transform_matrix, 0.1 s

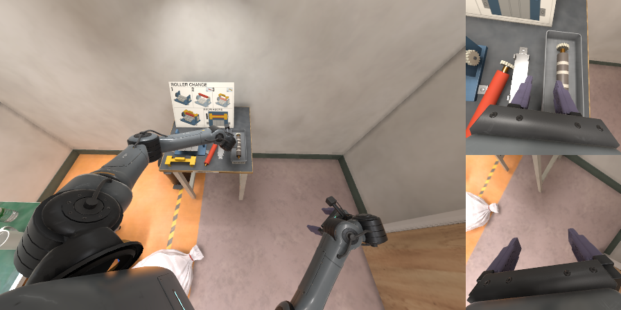R 554 -104 157, 6 32 -95, 100 -4 5, 94. L 581 488 80, 42 40 -82, 67 -74 -2, 43. Base. Head 48 58. Camera 207 51 854, 36 40 -84, 74 -67 0
right matrix: 0.021 0.998 0.059 0.554 0.947 -0.039 0.320 -0.104 0.322 0.049 -0.946 0.157; gripper: 0.094
left matrix: 0.613 0.669 0.420 0.581 0.537 -0.743 0.400 0.488 0.579 -0.020 -0.815 0.080; gripper: 0.043
base: 0.000 0.000 0.000
head: 0.833 1.006

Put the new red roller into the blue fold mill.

right matrix: 0.021 0.998 0.059 0.553 0.947 -0.039 0.319 -0.104 0.321 0.049 -0.946 0.157
left matrix: 0.671 0.594 0.444 0.525 0.470 -0.804 0.365 0.508 0.573 -0.036 -0.819 0.081; gripper: 0.047
head: 0.831 1.006
